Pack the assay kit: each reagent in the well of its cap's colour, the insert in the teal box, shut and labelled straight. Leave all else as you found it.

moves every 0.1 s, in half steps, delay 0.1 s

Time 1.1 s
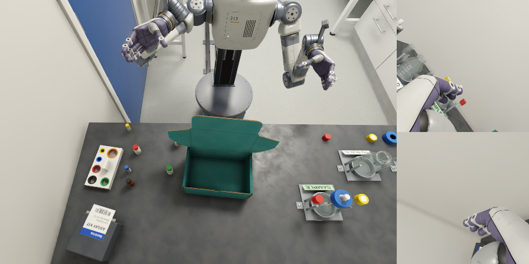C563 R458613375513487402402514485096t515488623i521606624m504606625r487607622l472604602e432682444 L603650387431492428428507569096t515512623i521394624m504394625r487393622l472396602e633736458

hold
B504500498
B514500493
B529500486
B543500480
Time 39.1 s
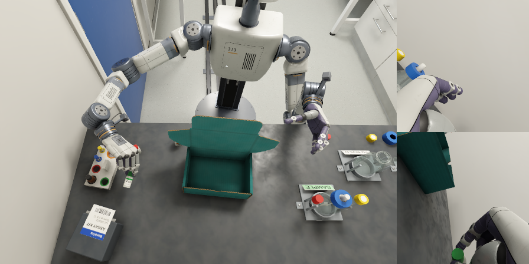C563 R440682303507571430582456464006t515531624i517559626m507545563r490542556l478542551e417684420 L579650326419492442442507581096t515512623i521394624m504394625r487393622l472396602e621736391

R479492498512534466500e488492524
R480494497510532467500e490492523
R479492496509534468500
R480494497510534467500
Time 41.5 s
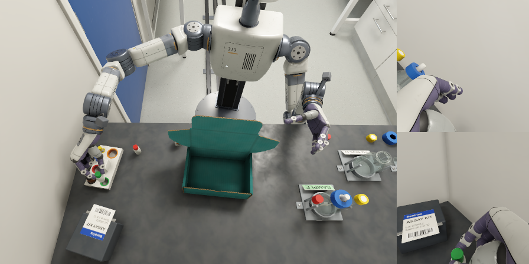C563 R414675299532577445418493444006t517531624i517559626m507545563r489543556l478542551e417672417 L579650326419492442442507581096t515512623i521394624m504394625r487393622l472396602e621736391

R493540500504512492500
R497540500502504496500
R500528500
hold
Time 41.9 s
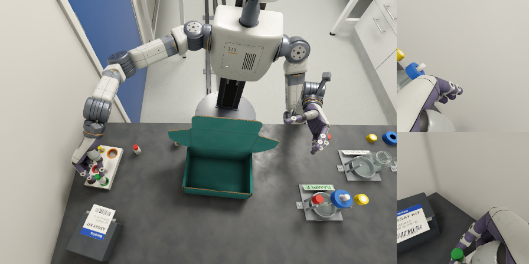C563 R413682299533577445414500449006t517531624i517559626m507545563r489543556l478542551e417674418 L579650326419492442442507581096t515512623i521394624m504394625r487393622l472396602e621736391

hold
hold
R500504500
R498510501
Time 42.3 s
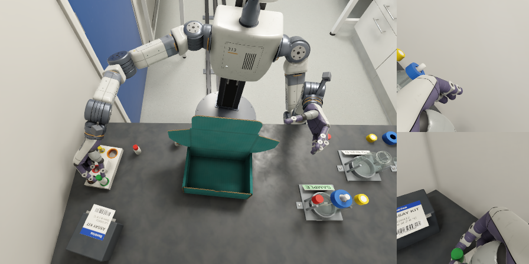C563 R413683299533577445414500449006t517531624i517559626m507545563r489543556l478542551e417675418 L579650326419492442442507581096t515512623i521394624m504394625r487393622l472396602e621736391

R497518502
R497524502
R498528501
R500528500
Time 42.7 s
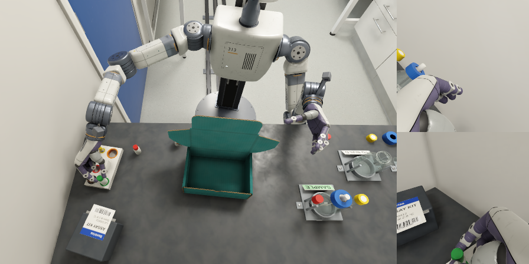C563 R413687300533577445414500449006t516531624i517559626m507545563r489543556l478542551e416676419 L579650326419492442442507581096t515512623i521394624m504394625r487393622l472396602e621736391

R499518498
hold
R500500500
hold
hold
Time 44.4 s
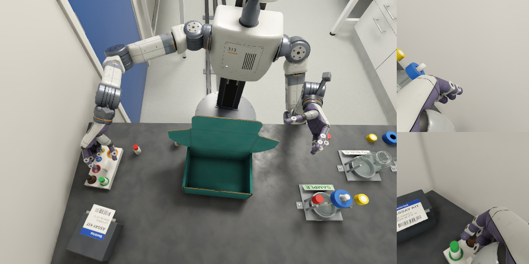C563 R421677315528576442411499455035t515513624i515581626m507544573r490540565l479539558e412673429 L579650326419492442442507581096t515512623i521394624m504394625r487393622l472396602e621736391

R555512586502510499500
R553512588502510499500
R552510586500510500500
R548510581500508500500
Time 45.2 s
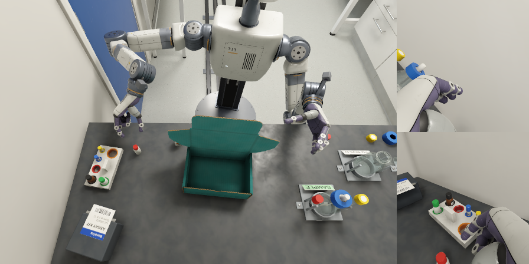C563 R437680342522576439406500465035t515513624i515581626m507544574r490540566l478539560e408671447 L579650326419492442442507581096t515512623i521394624m504394625r487393622l472396602e621736391

hold
hold
R502506489t500505500i500495499
R502514479e501500484
R502526466i500495500
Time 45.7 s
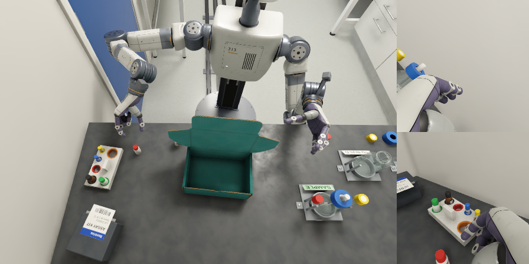C563 R437681341522577440406500465031t516515624i515578625m507544574r490540566l478539560e408671445 L579650326419492442442507581096t515512623i521394624m504394625r487393622l472396602e621736391

R502532459t499504500i499496500
R503536460i499496500
R504534469t500503500i500496500
R504526479t500504500i500496500
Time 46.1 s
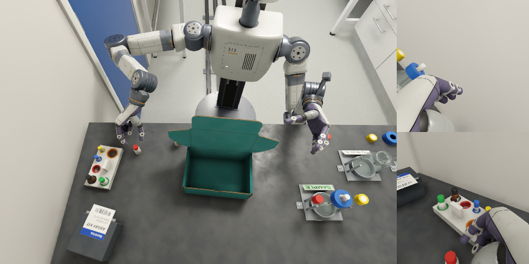C563 R438687334522577440406500465024t515520624i515573625m507544574r490540566l478539560e409674440 L579650326419492442442507581096t515512623i521394624m504394625r487393622l472396602e621736390

R505520486t500504500i500496500
R502510493t500504500i500496500
Rt500504500i500496500
R500500500t500504500i500496500
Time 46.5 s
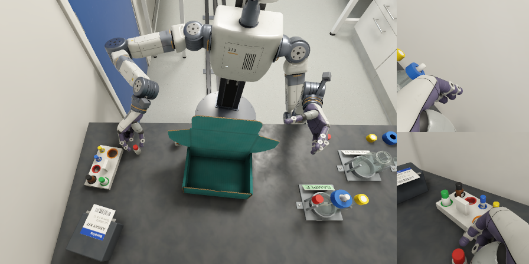C563 R438691331522577440406500465018t515524624i515569625m507544574r490540566l478539560e410675438 L579650326419492442442507581096t515512623i521394624m504394625r487393622l472396602e621736390

Rt500504500i500496500
Rt500504500i500496500
Rt500504500i500496500
Rt500504500i500496500
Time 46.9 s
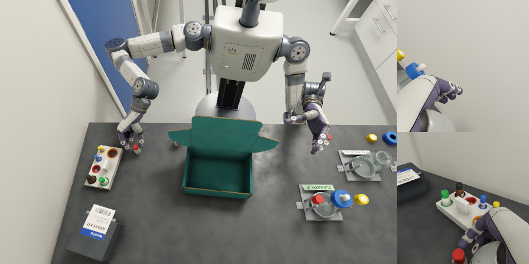C563 R438691331522577440406500465011t515529624i515564625m507544574r490540566l478539560e410675438 L579650326419492442442507581096t515512623i521394624m504394625r487393622l472396602e621736390

Rt500504500i501496500
R500494500t500504500i501495500
R500486500t500502499i500497499
R495464496t501506498i501493498m500500499r500500498l501501498
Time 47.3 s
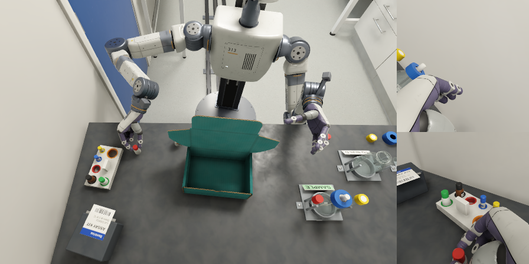C563 R438690331522577440406500465007t515531625i516561626m507544574r490540566l478539560e410675438 L579650326419492442442507581096t515512623i521394624m504394625r487393622l472396602e621736390

R488446494t501511496i501490496m500500497r500500497
R470442487l501501497
R451448482t501511497i502489497m500500497r500500497
R432454473m500500497r500500497l501500498
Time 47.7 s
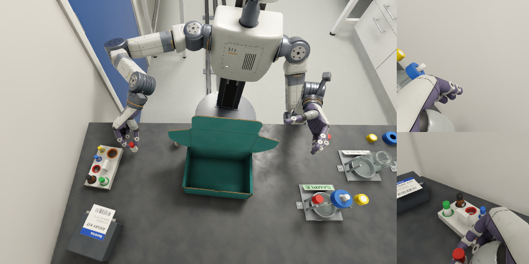C563 R435680329522577440406500465005t515532624i516560625m507544571r490540563l479540557e410672436 L579650326419492442442507581096t515512623i521394624m504394625r487393622l472396602e621736390

R422456466m500500497l500500498
R416466458m500500497r500500497l500500498
R411478452e507490472
R413496450m500500497r500501497l500501498e506492475
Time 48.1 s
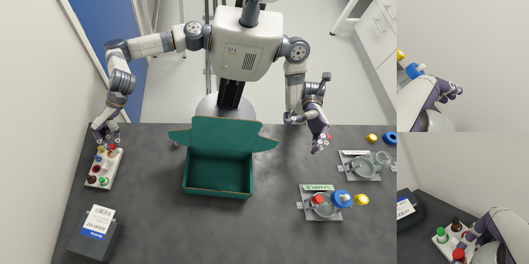C563 R419672322523577440406500465005t515532624i516560626m507544567r490540560l479540554e411671432 L579650326419492442442507581096t515512623i521394624m504394625r487393622l472396602e621736390

R421512452
R438532461m500500497r500501498l500501498
R457548472
R479550488
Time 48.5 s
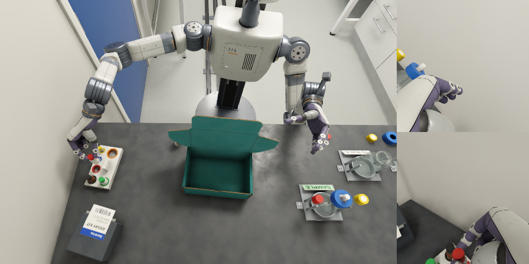C563 R405676313523577440406500465005t515532624i516560626m507544564r490541557l478541552e412672428 L579650326419492442442507581096t515512623i521394624m504394625r487393622l472396602e621736390

R493542498m500501499r500501499l500501499
R500524500
hold
hold
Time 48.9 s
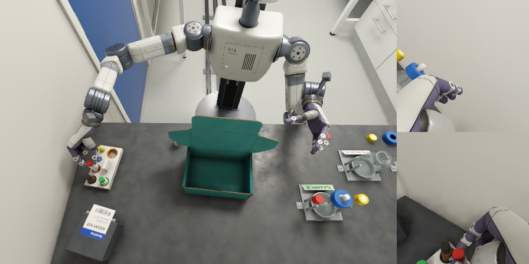C563 R403683312522576440406500465006t515532624i516560626m507545563r490542556l478542551e412674429 L579650326419492442442507581096t515512623i521394624m504394625r487393622l472396602e621736390

hold
R500504500
R500510500
R498520501
R498526501
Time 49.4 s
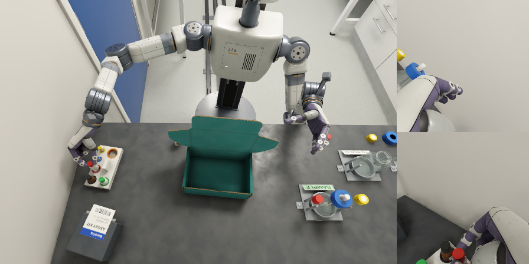C563 R403684312522577440406500465006t515532624i516560626m507545563r490542556l478542551e412674429 L579650326419492442442507581096t515512623i521394624m504394625r487393622l472396602e621736390

R498528501
R500526500
R500518500
hold
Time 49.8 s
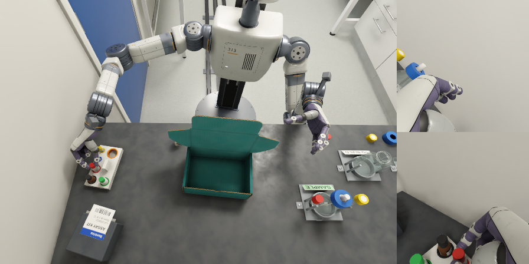C563 R403690312522577440406500465006t515532624i516560626m507545563r490542556l478542551e412676430 L579650326419492442442507581096t515512623i521394624m504394625r487393622l472396602e621736390

Rt502511497r500501499
hold
hold
Rt501505499i500495498
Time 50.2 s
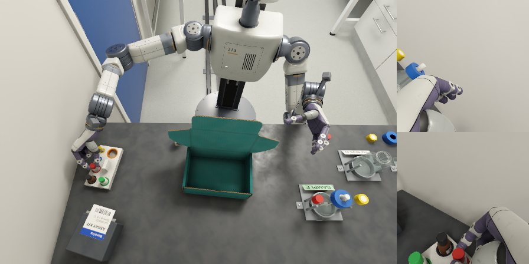C563 R403690312522577440406500465006t515532624i516560626m507545563r490543556l478542551e412676430 L579650326419492442442507581096t515512623i521394624m504394625r487393622l472396602e621736390

R502494499t499500500i500499500r500499500
R502482499t500498500i500502500
R503466500t500496500i500504500
R506446505500498500500t500490500i500512500m500500502r500499502l500499501
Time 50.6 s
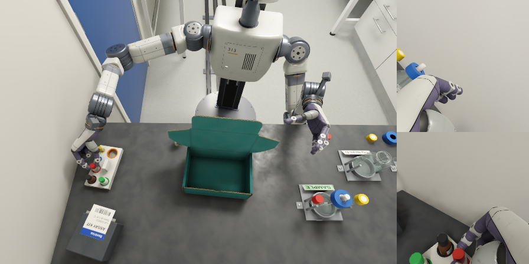C563 R403688312522577440406500465009t515530624i516562626m507545563r490542556l478542551e412675429 L579650326419492442442507581096t515512623i521394624m504394625r487393622l472396602e621736390

R516434511500496500500t500478500i500523500m500501504r500499503l501497503
R538444521500490500500t500482500m499500506r500499507l500499503
R562468533500486500500i499511499m499500506r500499506l501499506e492488526
R581490544500482500500m500499505e489490538
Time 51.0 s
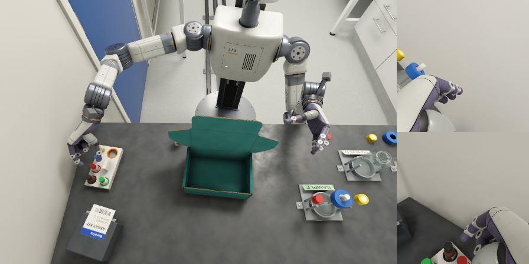C563 R408677315525576441408500461039t515511624i516584626m506545568r490541561l478540554e411672431 L579650326419492442442507581096t515512623i521394624m504394625r487393622l472396602e621736390

R589502548500480500500m500499504r500500502l501499504e488494547
R590508547500480500500m500499503r500500502l500500502
R589506546502480499500m500499502
R588504547502480499500r500500502l500500501
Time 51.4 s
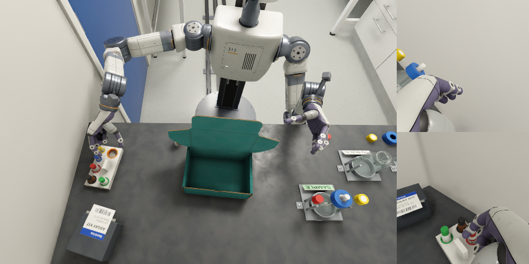C563 R426677325532576444413499450041t515509624i515585625m506544573r490540565l479539559e409672439 L579650326419492442442507581096t515512623i521394624m504394625r487393622l472396602e621736390

R590504550502478499500
R594506549500478500500
R594506549500478500500
R593506548500478500500
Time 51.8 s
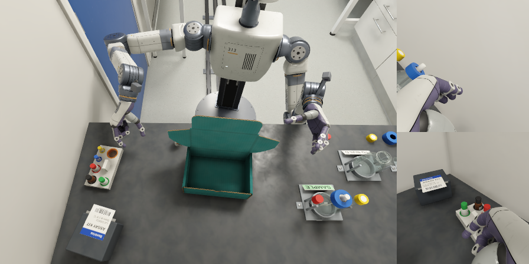C563 R444678335539577449421499438041t515509624i515585625m506544574r490540566l479539560e408671445 L579650326419492442442507581096t515512623i521394624m504394625r487393622l472396602e621736390

R592504549502478499500
R592504549502478499500
R586506545502480499500e498494504
R569506536500484500500
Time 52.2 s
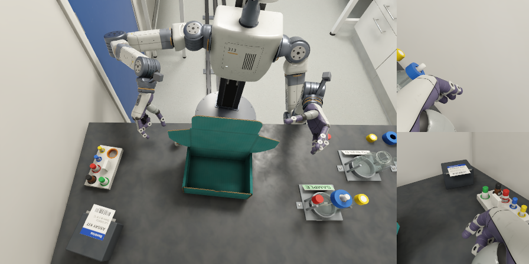C563 R463679345546577456431500427041t515509624i515585625m506544574r490540566l479539560e408671446 L579650326419492442442507581096t515512623i521394624m504394625r487393622l472396602e621736390

R544502522500490500500
R521500512500494500500
hold
R500500500
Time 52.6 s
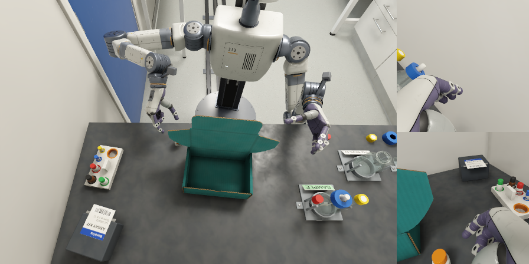C563 R471679350549577459436499423041t515509624i515585625m506544574r490540566l479539560e408670446 L579650326419492442442507581096t515512623i521394624m504394625r487393622l472396602e621736390

hold
hold
R506508491t500505500i500494500
R513516480
R520526470t500505500i500494500
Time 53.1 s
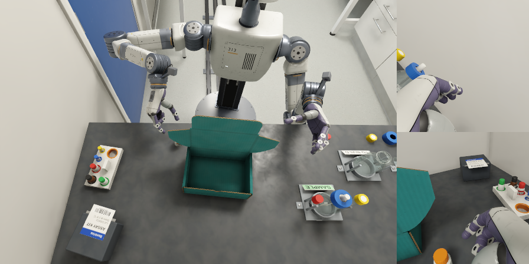C563 R472681348549577459436500423035t515512624i515580625m506544574r490540566l479539560e408671444 L579650326419492442442507581096t515512623i521394624m504394625r487393622l472396602e621736390

R524534465t500504500i500495500
R524538469t500503500i500495500
R522536476t500503500i500496500
R515528484t500504500i500496500
